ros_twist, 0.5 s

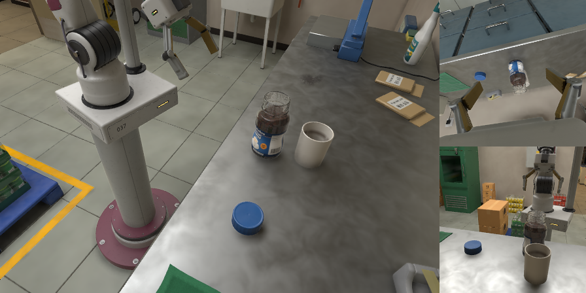R 365 87 207, 57 14 -81, -23 97 0, 144. Camera 797 -386 539, -44 57 -69, 77 64 4

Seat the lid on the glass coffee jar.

twist: {linear: {x: 0.133, y: -0.087, z: -0.064}, angular: {x: 0.01, y: 0.00, z: -0.04}}
gripper: {position: 0.104}
